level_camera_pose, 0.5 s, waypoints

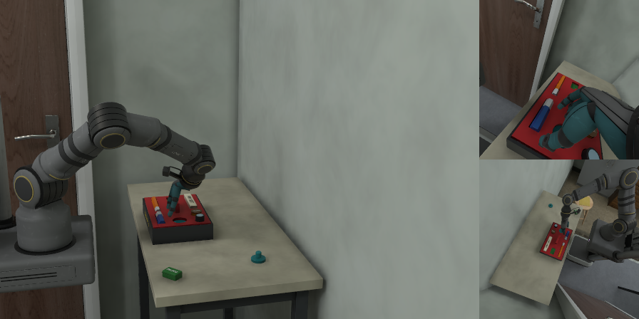R -191 616 1625, -35 93 -9, -18 3 98, 37, tips 13 5 105, 13 73 106, 5 37 62. Base. Camera 703, 0 28 96, 100 -1 0
R452654656465593491482503598037t500500500i500500500m500500500 B500500500

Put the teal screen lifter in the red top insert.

R480653640480598501514502599025t500510500i500490500 B500499500
